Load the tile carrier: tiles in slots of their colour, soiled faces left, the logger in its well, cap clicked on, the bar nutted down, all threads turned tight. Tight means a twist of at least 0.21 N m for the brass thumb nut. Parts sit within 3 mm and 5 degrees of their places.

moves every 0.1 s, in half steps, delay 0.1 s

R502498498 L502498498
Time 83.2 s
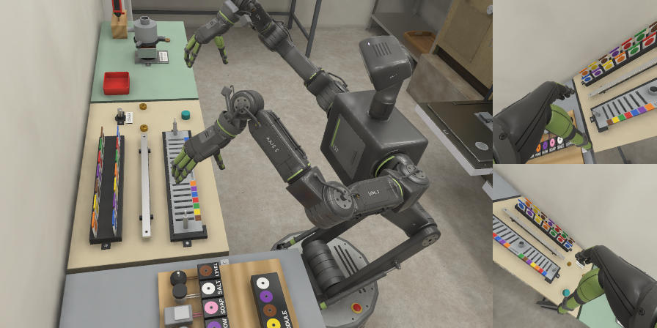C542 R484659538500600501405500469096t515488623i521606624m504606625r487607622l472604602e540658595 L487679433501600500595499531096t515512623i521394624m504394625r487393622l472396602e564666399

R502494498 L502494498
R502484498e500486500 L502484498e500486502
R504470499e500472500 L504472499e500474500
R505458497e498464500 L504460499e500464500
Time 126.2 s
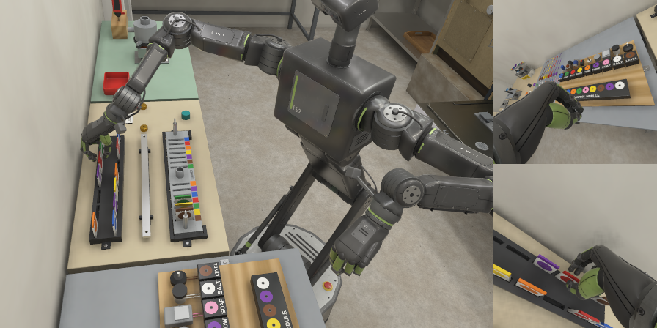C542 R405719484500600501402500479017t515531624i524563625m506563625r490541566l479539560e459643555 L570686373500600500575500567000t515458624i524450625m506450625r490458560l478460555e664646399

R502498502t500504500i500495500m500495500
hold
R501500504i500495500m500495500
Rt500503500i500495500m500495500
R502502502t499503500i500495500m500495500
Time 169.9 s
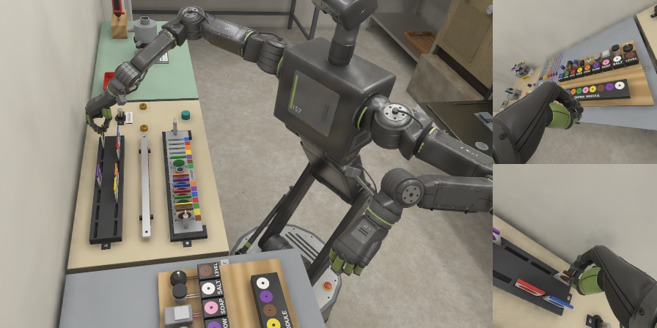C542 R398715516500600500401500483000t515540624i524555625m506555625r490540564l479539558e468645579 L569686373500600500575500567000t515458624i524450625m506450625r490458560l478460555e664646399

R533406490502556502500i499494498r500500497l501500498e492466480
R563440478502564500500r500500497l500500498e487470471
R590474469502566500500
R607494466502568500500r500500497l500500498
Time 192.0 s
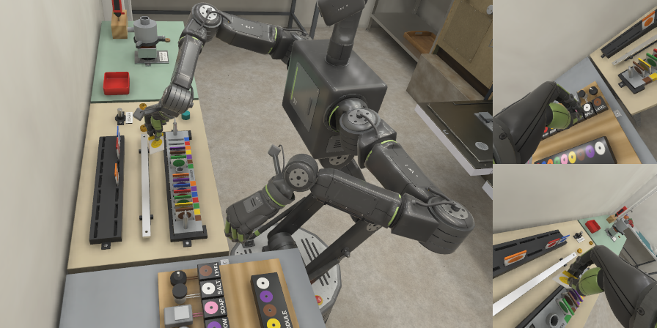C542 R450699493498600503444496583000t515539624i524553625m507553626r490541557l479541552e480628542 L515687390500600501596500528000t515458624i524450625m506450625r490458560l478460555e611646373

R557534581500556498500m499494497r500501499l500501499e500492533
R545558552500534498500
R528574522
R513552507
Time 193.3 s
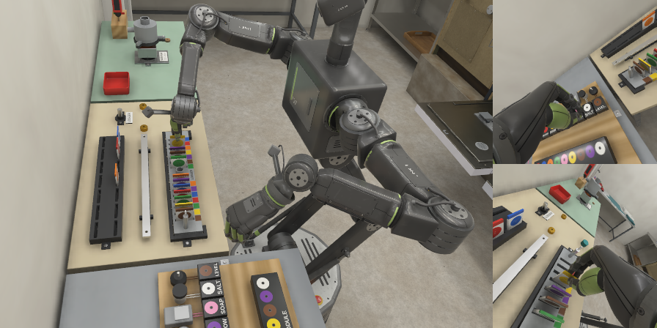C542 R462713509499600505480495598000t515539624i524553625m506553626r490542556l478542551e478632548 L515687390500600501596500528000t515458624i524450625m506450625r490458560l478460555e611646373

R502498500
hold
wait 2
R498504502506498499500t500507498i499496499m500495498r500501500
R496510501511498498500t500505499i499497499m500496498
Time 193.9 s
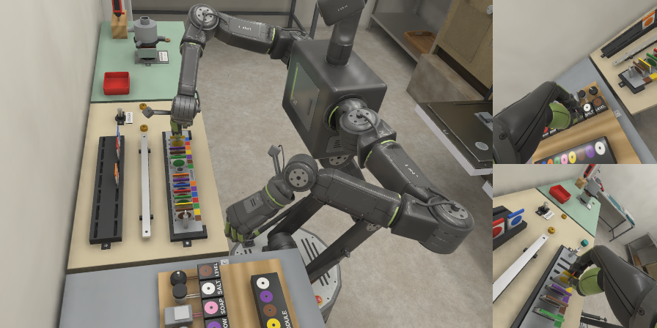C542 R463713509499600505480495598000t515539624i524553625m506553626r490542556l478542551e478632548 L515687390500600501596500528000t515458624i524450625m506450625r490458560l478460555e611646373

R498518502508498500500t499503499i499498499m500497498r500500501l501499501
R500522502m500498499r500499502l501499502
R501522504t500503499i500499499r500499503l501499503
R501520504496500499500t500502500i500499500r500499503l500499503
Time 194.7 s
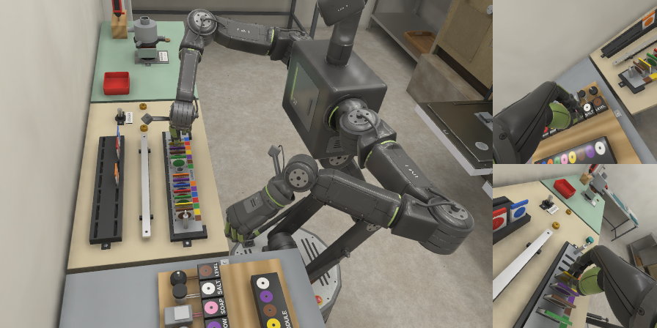C542 R462720509502600499478501598002t514537625i524553626m506553625r490541561l478540555e477636550 L515687390500600501596500528000t515458624i524450625m506450625r490458560l478460555e611646373

hold
Rl500500501
Rt500499500i500501500m500501500
hold
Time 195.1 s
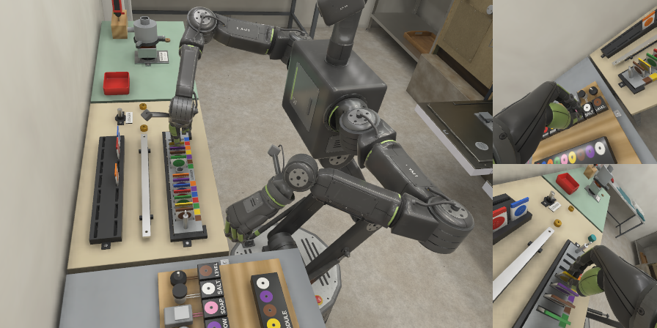C542 R462720509502600496478504597002t514536624i524553626m507553625r490541563l479539557e477636552 L515687390500600501596500528000t515458624i524450625m506450625r490458560l478460555e611646373

hold
Ri500501500m500501500
hold
hold
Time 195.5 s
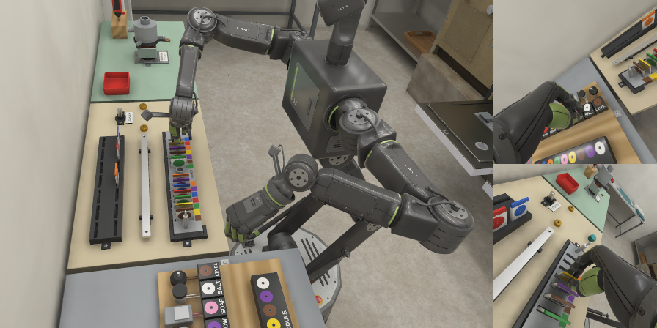C542 R462720509502600496478504597004t514535624i524554626m507554625r490541563l479539557e477636552 L515687390500600501596500528000t515458624i524450625m506450625r490458560l478460555e611646373

Ri500501500m500501500
hold
hold
Ri500501500m500501500
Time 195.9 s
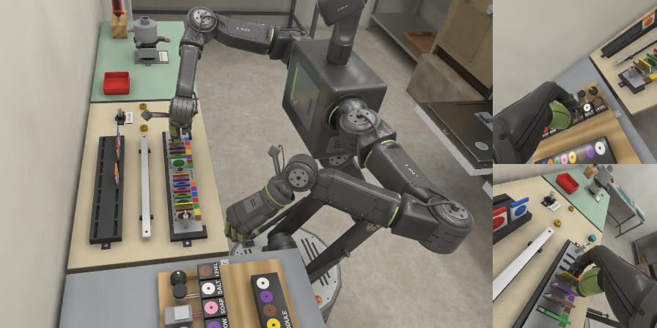C542 R462720509502600496478504597005t514535624i524555626m507555625r490541563l479539557e477636552 L515687390500600501596500528000t515458624i524450625m506450625r490458560l478460555e611646373

hold
hold
R502458502500494500500t501495500i500507500m500507500r500500502l500500502
R500424500500484502500
R488432489500464502500r500500502
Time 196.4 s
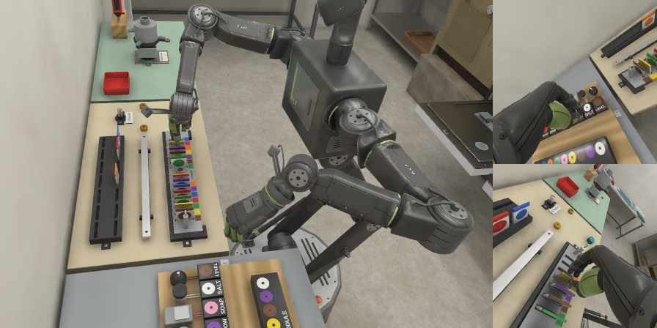C542 R461714509502600496475504597012t515533624i524560625m507560625r490541564l478539558e478634553 L515687390500600501596500528000t515458624i524450625m506450625r490458560l478460555e611646373

R472458476502448502500
R453480458502440502500
R439494445500438502500e501496472
R434500442500438502500
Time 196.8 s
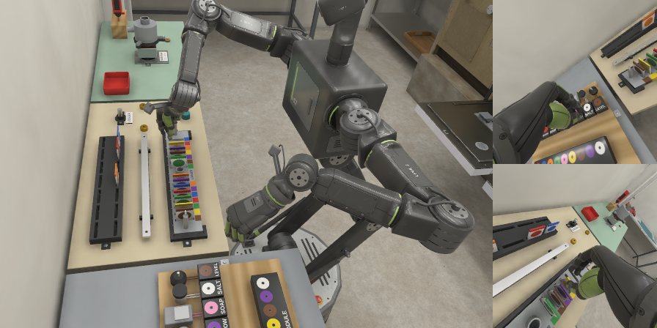C542 R454706502502600498439503579017t515531624i524563626m507563625r490541566l478539559e479627553 L515686390500600501596500528000t515458624i524450625m506450625r490458560l478460555e611646373

R434500442499438504500
R434500442499440504500
R434500442499440504500
R434500440499438504500
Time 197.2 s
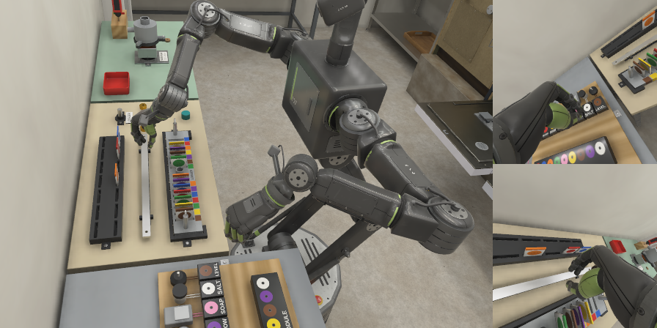C542 R439706488502600500410502544017t515531624i524563626m507563625r490541566l478539559e479629548 L515687390500600501596500528000t515458624i524450625m506450625r490458560l478460555e611646373

R434502440499438504500
R434510442499438504500
R441522448499442504500
R461546468497456504500
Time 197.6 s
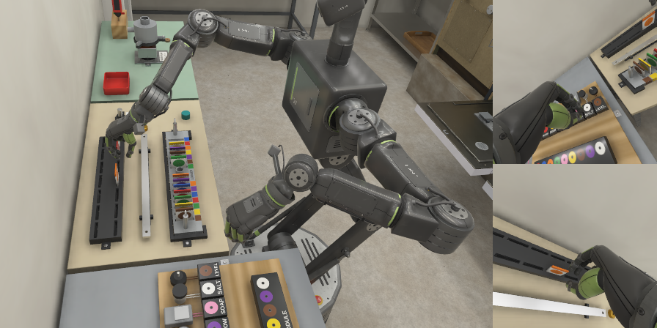C542 R424708475501600501400501498017t515531624i524563626m507563625r490541566l478539559e478634544 L515687390500600501596500528000t515458624i524450625m506450625r490458560l478460555e611646373

R484564487498472502500
R496548499498486502500
R502520502
hold
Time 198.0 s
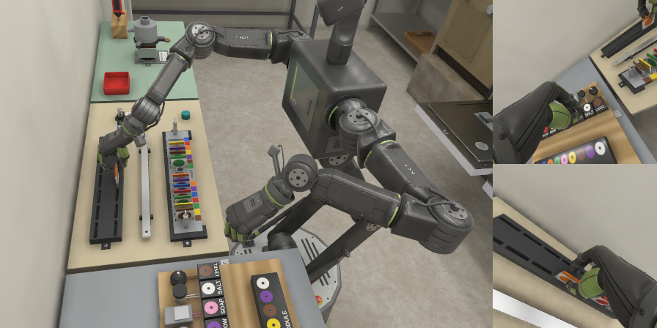C542 R420718471500600501402500479017t515531624i524563626m507563625r490541566l478539559e477643542 L515687390500600501596500528000t515458624i524450625m506450625r490458560l478460555e611646373

hold
hold
R502500502t500505500i500494500m500495500
R501502504
Rt500505500i500494500m500495500
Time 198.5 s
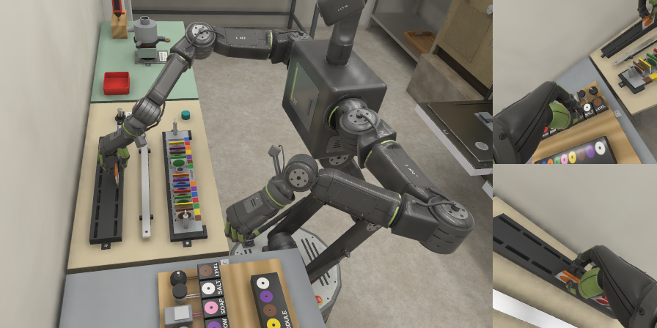C542 R421719471499600500402499480015t515532624i524562626m507562625r490541566l478539559e477643542 L515687390500600501596500528000t515458624i524450625m506450625r490458560l478460555e611646373

R502500502t500504500i500494500m500495500
R502500502t500504500i500494500m500495500e499514504
R502500502t500504500i500494499m500495500e499514504
R501502504t500501500i499497499m500499500e498510498
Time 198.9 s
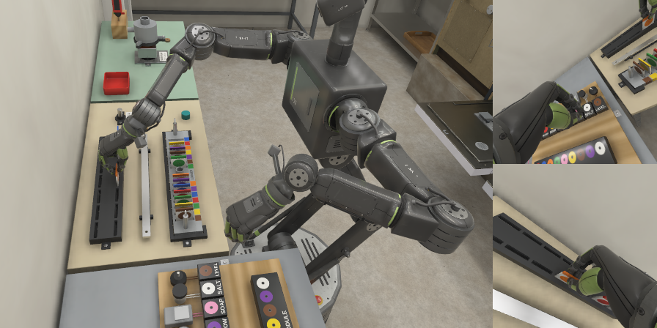C542 R421719471499600500402499480003t515537625i524554626m507555625r490541566l478539559e477645543 L515686390500600501596500528000t515458624i524450625m506450625r490458560l478460555e611646373

Rt500506498i499497499m499499499e500504498
R501496504t501511496i498496498m499497498r500500497l501500497
R504486503500502500500t501512496i498494498m500496498
R509452504500512500500r500500497
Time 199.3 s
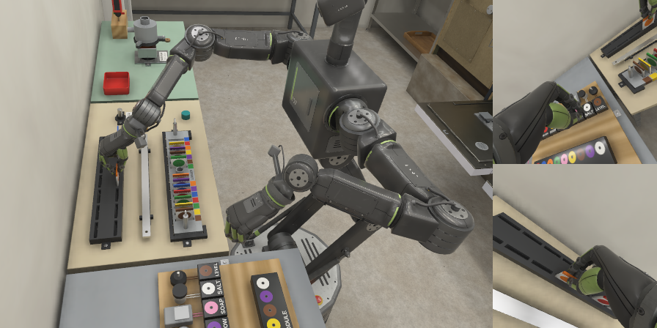C542 R421720471499600500402499480000t515538624i524553626m506554625r490541565l479539559e477645543 L515687390500600501596500528000t515458624i524450625m506450625r490458560l478460555e611646373

R519422506500524500500t501511496i499492497m500495497r500500497l501500498
R532418514500542500500l501500498
R546434527502556500500r500500497l500500498
R552456545502564502500i498494498m499495498r500500497l500500498
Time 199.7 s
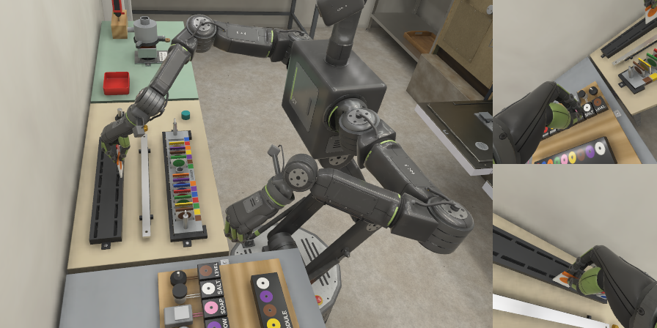C542 R424706473499600500400499499000t515538624i524552626m507554625r490540561l479539555e478637543 L515686390500600501596500528000t515458624i524450625m506450625r490458560l478460555e611646374

R553476559502566502500
R555488572502566500500r499501498l500501498
R556492576502566500500
R558494577502566500500e504480513
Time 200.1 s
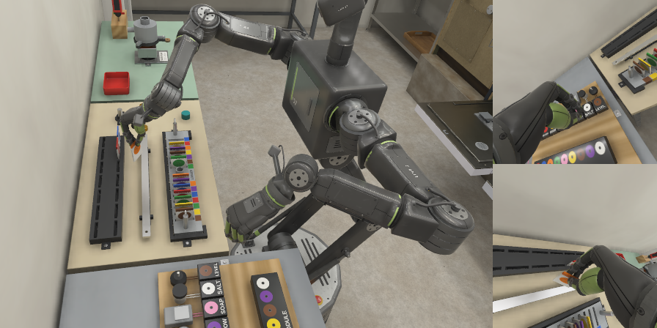C542 R436700485497600502411497546000t515539624i524552626m506554625r490541558l479540553e479630545 L515687390500600501596500528000t515458624i524450625m506450625r490458560l478460555e611646373

R558494577502566500500r500501499l500501499e503482515
R558492577500566500500e501490525
R558498577500566498500e500496529
R561514573502562498500t502511496r500501499l500501499e499500526
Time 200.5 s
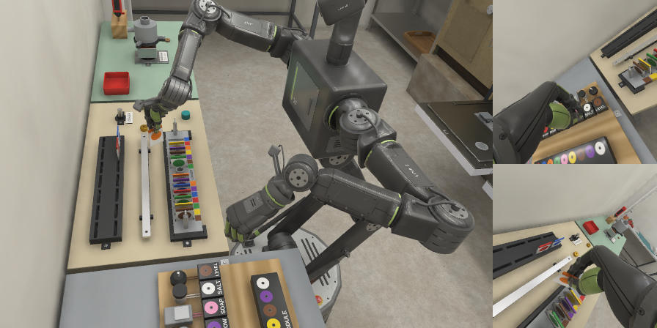C542 R448698501497600503444496583000t515539624i524552626m506554625r490542557l478541552e480626550 L515687390500600501596500528000t515458624i524450625m506450625r490458560l478460555e611646373

R562534567502556498500e495514524
R546560544502534498500e491530513
R527574518500512498500
R513552505500502500500
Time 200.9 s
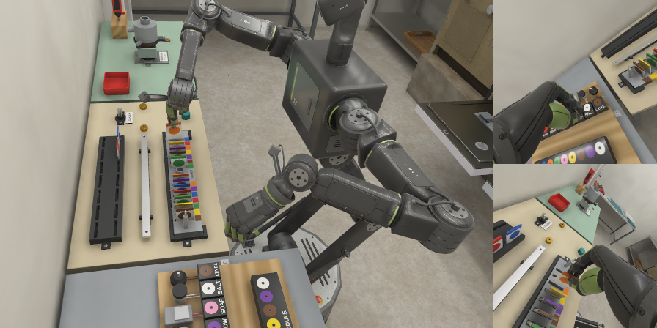C542 R460706515498600504478495598000t515539624i524552626m506554625r490543556l478542551e479629555 L515686390500600501596500528000t515458624i524450625m506450625r490458560l478460555e611646373

R505520503
R502504502
hold
hold
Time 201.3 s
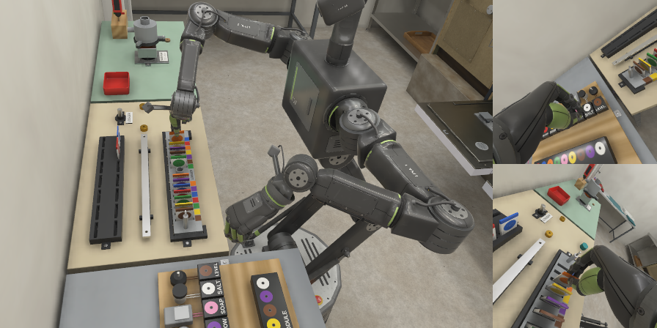C542 R461713515498600505479495598000t515539624i524552626m506554625r490543556l478542551e478633554 L515687390500600501596500528000t515458624i524450625m506450625r490458560l478460555e611646373

hold
R500504502504510503500t502510497i498494498
R499510504507518505500t502507498i499495498m500497498
R501518504505514503500t501505499i499496499m500497499r500500501l501499501
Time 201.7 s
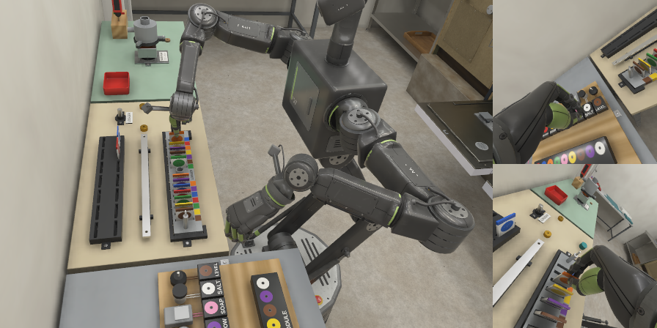C542 R461714515497600507484493599000t515538624i524552626m506554625r490543556l478542551e478633553 L515686390500600501596500528000t515458624i524450625m506450625r490458560l478460555e611646373

R502522502t501505499i499497499m500498500r500500502l501499502
R502522502t501504499m500499500r500499503l501499503
R502518502496500501500i499498499r500499503
R501510504484500499500t501503499r500499503l500499503
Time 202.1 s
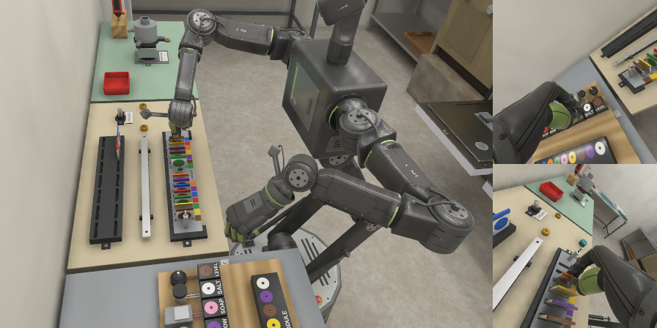C542 R461719515497600508488492599001t515537625i524552626m506554626r490542559l479541553e477637551 L515687390500600501596500528000t515458624i524450625m506450625r490458560l478460555e611646373

R500502508472498497500i500498499r500499503
R501500506478498498500l500499502
Rt501503499r500500502
R502498500l501500501
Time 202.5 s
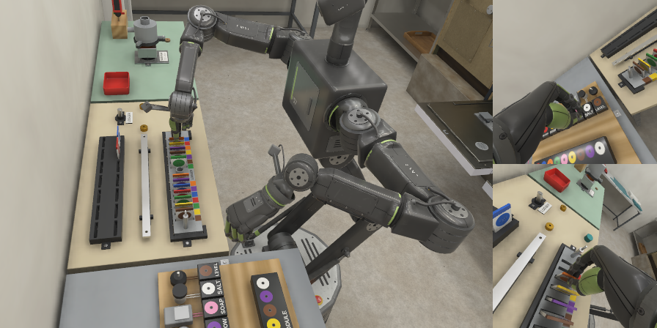C542 R461720515498600494488506599001t515537625i524552626m506554625r490541562l478540556e477637559 L515686390500600500596500528000t515458624i524450625m506450625r490458560l478460555e611646373

Rl501500501
Rt500499500i500501500m500501500
hold
hold
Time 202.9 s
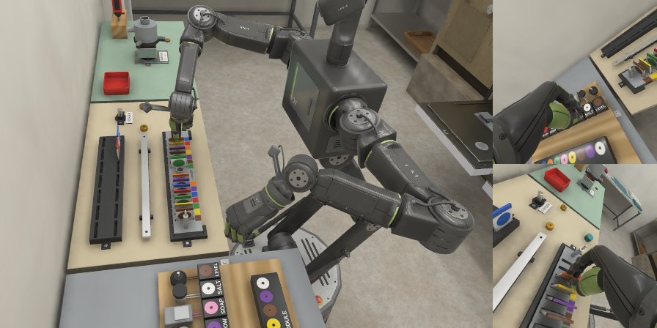C542 R461720515498600494488506599003t515536625i524553626m506555625r490541563l479540557e477637559 L515687390500600501596500528000t515458624i524450625m506450625r490458560l478460555e611646373

Ri500501500m500501500
hold
hold
Ri500501500m500501500
